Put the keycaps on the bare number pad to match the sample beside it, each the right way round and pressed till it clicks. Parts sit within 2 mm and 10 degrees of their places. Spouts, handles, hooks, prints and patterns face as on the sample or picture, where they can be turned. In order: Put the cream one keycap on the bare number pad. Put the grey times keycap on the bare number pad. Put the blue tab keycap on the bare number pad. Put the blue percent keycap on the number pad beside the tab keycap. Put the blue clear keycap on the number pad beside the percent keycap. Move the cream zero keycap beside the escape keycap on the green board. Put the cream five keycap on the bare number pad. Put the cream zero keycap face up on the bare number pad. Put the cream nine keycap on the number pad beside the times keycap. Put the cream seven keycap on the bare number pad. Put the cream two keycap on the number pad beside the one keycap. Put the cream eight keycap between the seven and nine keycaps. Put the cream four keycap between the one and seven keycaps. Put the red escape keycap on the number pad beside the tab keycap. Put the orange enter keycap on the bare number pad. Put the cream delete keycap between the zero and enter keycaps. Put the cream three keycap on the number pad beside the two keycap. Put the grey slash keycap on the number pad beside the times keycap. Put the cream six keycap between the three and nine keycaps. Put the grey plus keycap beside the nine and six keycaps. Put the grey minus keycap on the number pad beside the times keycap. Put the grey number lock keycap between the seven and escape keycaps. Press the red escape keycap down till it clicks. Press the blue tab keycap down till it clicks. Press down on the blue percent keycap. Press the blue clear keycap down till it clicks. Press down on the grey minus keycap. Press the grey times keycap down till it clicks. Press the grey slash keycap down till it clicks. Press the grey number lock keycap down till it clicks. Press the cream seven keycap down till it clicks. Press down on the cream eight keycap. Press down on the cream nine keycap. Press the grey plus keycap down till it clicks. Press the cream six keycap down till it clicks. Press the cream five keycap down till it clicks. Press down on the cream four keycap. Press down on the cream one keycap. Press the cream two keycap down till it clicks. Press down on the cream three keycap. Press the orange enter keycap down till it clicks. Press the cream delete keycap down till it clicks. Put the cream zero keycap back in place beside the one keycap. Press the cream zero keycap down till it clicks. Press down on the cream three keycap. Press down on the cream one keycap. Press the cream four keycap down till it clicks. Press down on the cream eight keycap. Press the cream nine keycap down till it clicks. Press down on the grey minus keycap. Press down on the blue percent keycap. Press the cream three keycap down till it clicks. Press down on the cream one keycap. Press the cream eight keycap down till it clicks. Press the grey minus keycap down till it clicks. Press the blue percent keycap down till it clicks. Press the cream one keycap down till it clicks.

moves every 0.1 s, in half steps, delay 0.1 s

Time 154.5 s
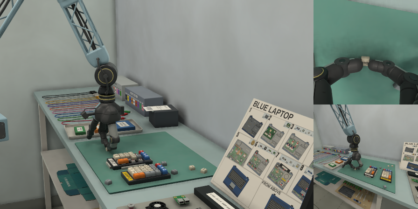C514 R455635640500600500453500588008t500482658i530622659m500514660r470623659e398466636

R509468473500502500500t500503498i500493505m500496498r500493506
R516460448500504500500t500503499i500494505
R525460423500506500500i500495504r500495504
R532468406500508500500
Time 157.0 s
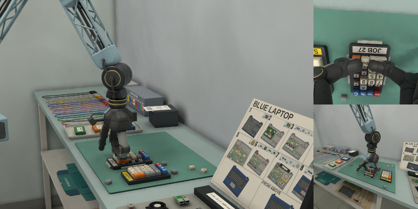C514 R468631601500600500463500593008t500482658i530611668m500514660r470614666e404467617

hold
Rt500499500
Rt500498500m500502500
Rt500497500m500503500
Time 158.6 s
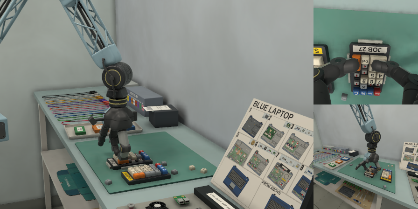C514 R469630601500600500463500593021t500476658i530624657m500521660r470625657e403467617

R563474491
R587480486
R607486484
R617494481
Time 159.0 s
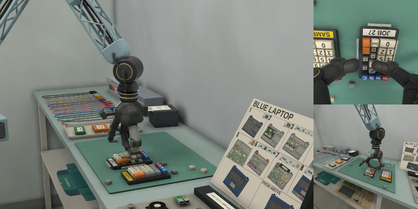C514 R486624598500600500463500593021t500476658i530624657m500521660r470625657e409471617

R621502480
R621506480500502498500e568560500
R619512481
R615522483e571574504
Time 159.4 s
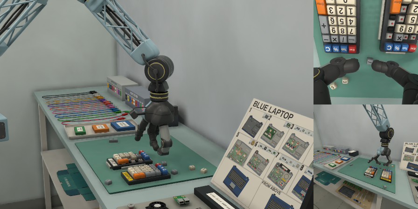C514 R508625595499600500464499593021t500476658i530624657m500521660r470625657e424484616

R601530483
R581534487
R551528492
R526520495e519528510
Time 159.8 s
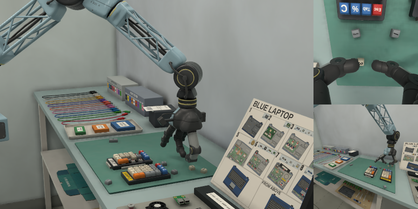C514 R528631591499600500464499593021t500476658i530624657m500521660r470625657e436498615

R508510499
hold
R500500498
hold
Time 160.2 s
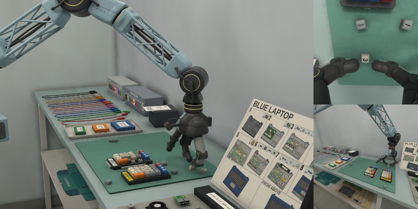C514 R530633591500600500464500593021t500476658i530624657m500521660r470625657e437500616

Rm500499500
R500508500t500504500m500496500
R500516500t500505500m500495500
R500518500m500495500
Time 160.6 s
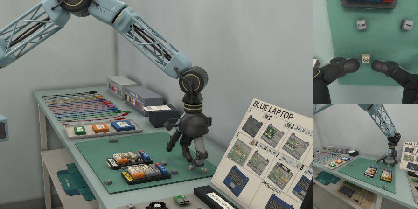C514 R530634591500600500464500593017t500478658i530624657m500519660r470625657e437500616

Rt500504500m500495500
R498502500t500503500m500495500
Rt500504500m500495500
Rt500501500m500498500
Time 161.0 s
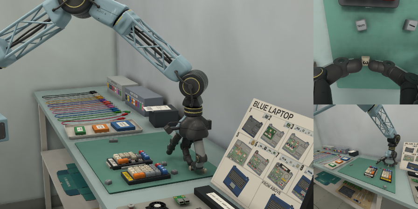C514 R530636591500600500464500593008t500482658i530624657m500513661r470625657e438501616

Rt500501499i500498502m500497498r500498502
R498496500i500496504r500493506
R496486500500502500500i500494505r500493506
R480472504500516500500i500492506r500493506
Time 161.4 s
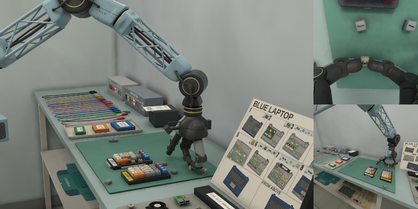C514 R529634591500600500466500594008t500481658i530620661m500513660r470619662e437500616

R459460509500534500500i500492506r500494505
R425456516498558500500i500494505r500496503
R398460522498580500500i500495504r500499501
R378474526500596502500e431430564
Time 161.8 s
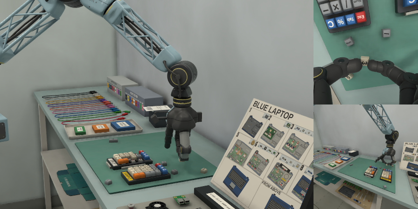C514 R515627594501600500503500600008t500481658i530613666m500513660r470614666e427488623

R372486527500602502500e433440566
R370498527498602502500r500501499e435450564
R370504527498600502500e438458559
R384510523500590502500e447468550
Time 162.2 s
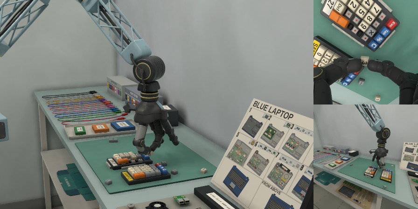C514 R488625600501600500570499571008t500481658i530611668m500513660r470614666e413476636

R404514519500576502500
R435514513500552504500
R465510508500528502500
R488506503500510502500
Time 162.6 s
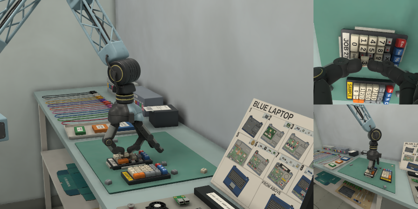C514 R473628603501600500593499537008t500481658i530611668m500513660r470613667e406473642

R498502500
hold
hold
R500506500
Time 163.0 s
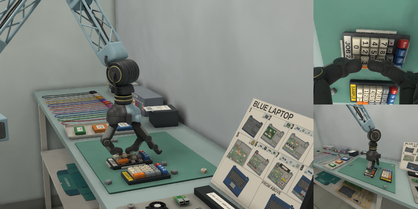C514 R473628603500600500593500537008t500481658i530611668m500513660r470613667e407473642

R500512500
R500514500
R500512500
R500508500
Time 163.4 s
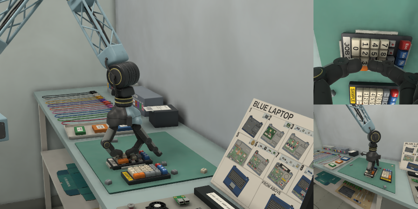C514 R473631603500600500593500537008t500481658i530611668m500513660r470613667e408474642

hold
hold
hold
Rt500501499m500499499r500502498
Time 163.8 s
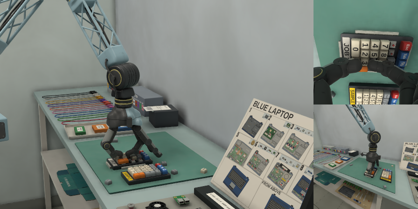C514 R473631603500600500593500537008t500481658i530611668m500513660r470613667e409474642

Rt500501500m500499500r500501500
Rt500499500m500501500r500501500
hold
Rt500498500m500502500
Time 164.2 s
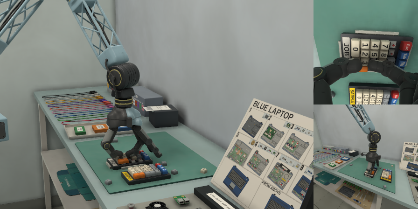C514 R473631603500600500593500537009t500481658i530611668m500514660r470613667e409474642

Rt500497500m500502500
Rt500494500m500505500
Rt500492501i500506495m500507500r500506495
Ri500510493r500507495
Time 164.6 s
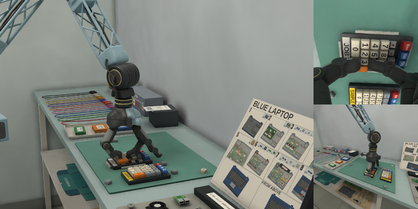C514 R473631603500600500593500537018t500476658i530612667m500518660r470613667e409474642

Rt500495501i500511492m500503500r500509492
Rt500496500i500508494r500509493
Rt500498500r500507494
Ri500502498
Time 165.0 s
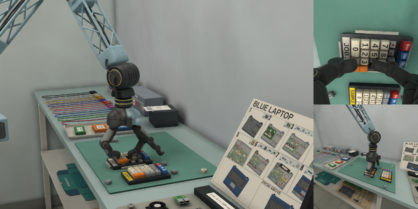C514 R473631603500600500593500537026t500472658i530623658m500521661r470623659e409474642

Rt500502500r500502498
R500496500t500503500
R502488500
R518480500500502500500t500502500
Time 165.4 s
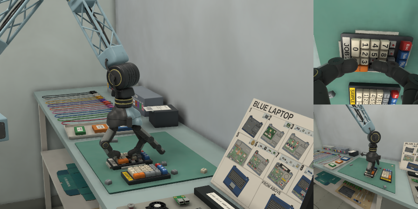C514 R473630603500600500593500537023t500474658i530624657m500521661r470624657e408474642

R548476499500504500500t500502500
R578482495500508500500
R602496494500510500500e554550516
R610514494500510500500t500501500
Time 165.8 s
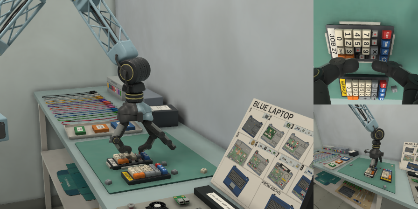C514 R491627602500600500595500531022t500476658i530624657m500521661r470625657e414479644

R608528496500510500500
R586530494500508498500
R554524496500504498500
R524516501
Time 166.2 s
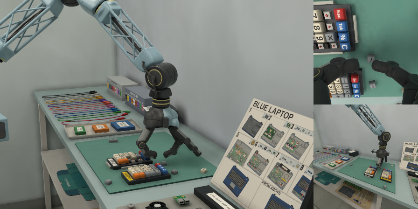C514 R506632601499600500596501527022t500476658i530624657m500521661r470625657e426491644

hold
R502500500
hold
hold
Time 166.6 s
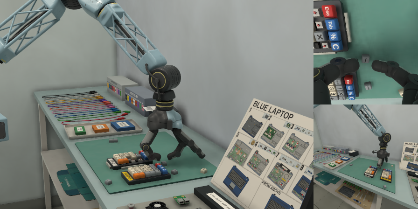C514 R507633601500600500596500527022t500476658i530624657m500521661r470625657e427492644

R498510500t500503500m500496500
R498518500t500505500m500494500
R500516498
Rt500504500m500494500
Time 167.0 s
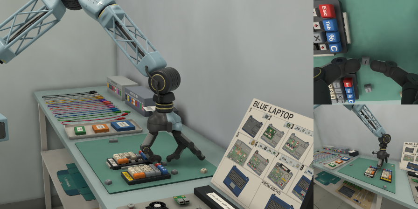C514 R507636601500600500596500527013t500480658i530624657m500516661r470625657e428493644

R500500500t500503500m500494500
Rt500503500m500494500
Rt500504500m500494500
Rt500501499i500498501m500497498r500498502
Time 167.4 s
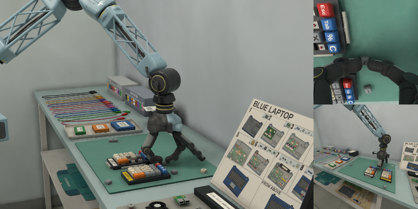C514 R507635601500600500596500527007t500482659i530624657m500512662r470625657e428493644

R498494500t500501498i500494505m500496497r500493506
R496484500500496500500i500493506r500493506
R492468503500484500500i500494505m500497497r500493506
R485460508500468500500i500492506r500494505
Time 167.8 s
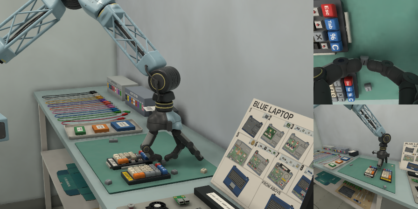C514 R506632601500600500595500532008t500481658i530618663m500512661r470618663e426491643

R473462513500446500500e464458488
R464468518500428500500i500495503r500499501e462454480
R458480521500416500500e463456472
R456492519500408502500m500498499r500502499e466460468
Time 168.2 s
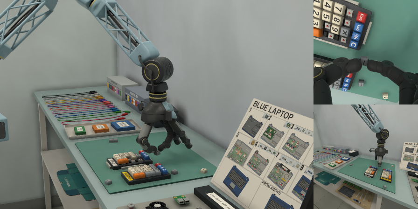C514 R499626605501600500569500572008t500481658i530611667m500512660r470615665e418481639

R452498520502406502500e470464465
R452500522502406502500
R454502521500408500500
R458504521500412500500
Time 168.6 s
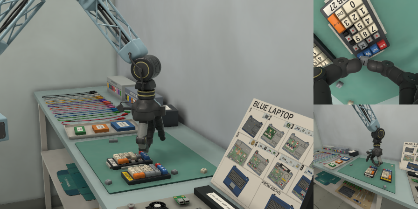C514 R489626609500600500507500600008t500481658i530611667m500512660r470614666e412474632

R464508516500426500500
R471510511502444502500
R483510508502466502500
R493506505500484500500
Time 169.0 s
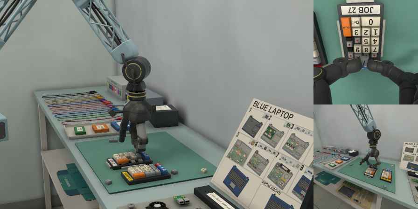C514 R483628612500600500465500594008t500481658i530611667m500512660r470614666e409471626

hold
hold
R502500498
hold
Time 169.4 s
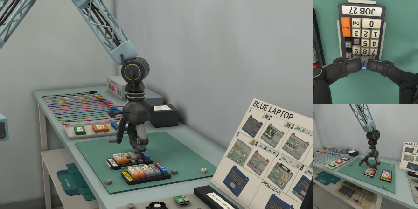C514 R483628612500600500463500593008t500481658i530611667m500512660r470614666e409471626

R500502500
R498506502
R498512502
R500514502
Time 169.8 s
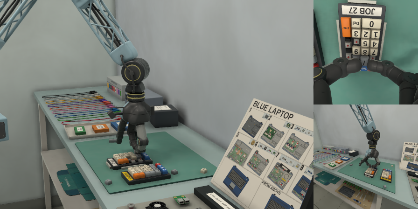C514 R483629612500600500463500593008t500481658i530611667m500512660r470614666e410472627

R500514500
hold
hold
R500500500
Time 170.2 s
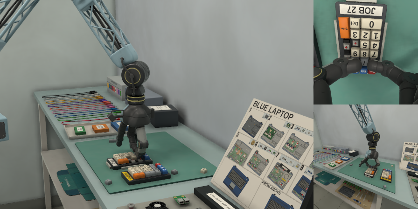C514 R483631612500600500463500593008t500481658i530611667m500512660r470614666e411473626

hold
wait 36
Rm500499500
Rt500501500r500501500
Rt500499500m500501500
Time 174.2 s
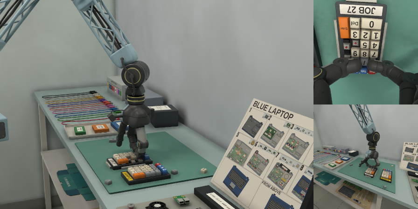C514 R483631612500600500463500593008t500481658i530611667m500513661r470614666e411473626

hold
Rt500498500m500502500r500499501
Rt500498500m500502500r500501500
Rt500494500m500505500
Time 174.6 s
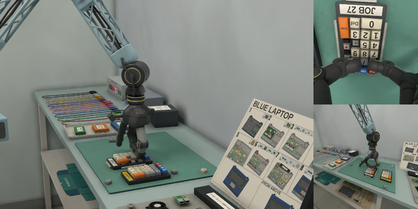C514 R483631612500600500463500593011t500480658i530611667m500514660r470615665e411473626

Rt500492501i500506496m500507500r500504497
Ri500510493r500506495
Ri500510493r500508493
Rt500498500i500508494r500505496
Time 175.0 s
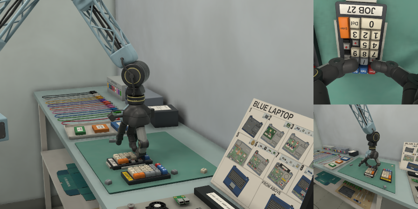C514 R483631612500600500463500593024t500473658i530619661m500521660r470618663e411473626

Rr500505496
Ri500502498r500505496
Rt500501500i500501499r500504496
R500496500t500502500i500501499
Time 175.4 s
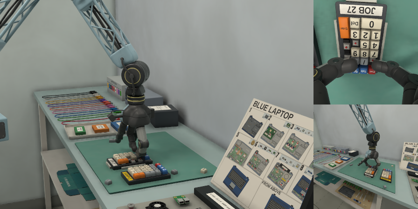C514 R483631612500600500463500593025t500473658i530622659m500521661r470622659e411473626

R502492500i500503497r500503497
R507484495500504500500t500502500r500505496
R523476487500514500500t500502500e499502506
R544474477500526500500t500502500r500503497e511510509
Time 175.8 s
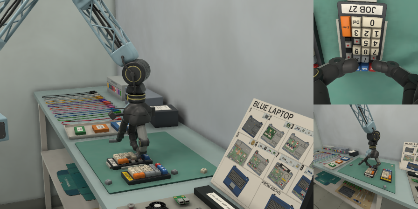C514 R485628611500600500467500595023t500475658i530622659m500521661r470624658e410472627

R571476468500540500500e529524507
R592484455500550500500e547540505
R603492448500558500500e559554505
R609498447500562500500
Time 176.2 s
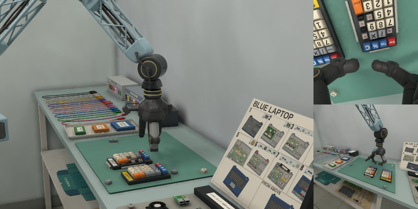C514 R502624602500600500501500600021t500476658i530622659m500521661r470625657e419480628

R611502447500562500500
R609510445498560498500
R606520444498560498500
R597528451500556498500
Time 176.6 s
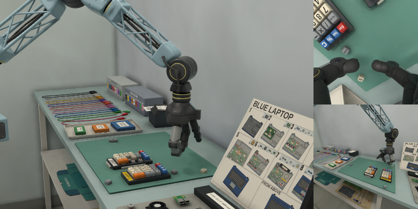C514 R525626591499600500545501589021t500476658i530622659m500521661r470625657e434496627

R582532459500546498500e557582488
R559530469500532498500
R533524486500518498500
R513516492
